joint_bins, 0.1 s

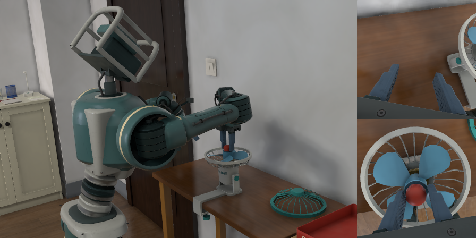R joints 96 2 -96 66 -82 87 60, 508 43 190, 0 0 -100, 7 -100 0, 36. L joints 39 59 -32 121 -118 78 20, 486 249 193, 52 -24 -82, -42 -91 0, 56. Torso joints 366. Base. Camera -433 -1238 717, 48 84 -25, 86 -51 -7

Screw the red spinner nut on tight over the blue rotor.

127 129 130 130 126 128 83 84 128 128 128 128 128 128 128 129 128 128 128 128
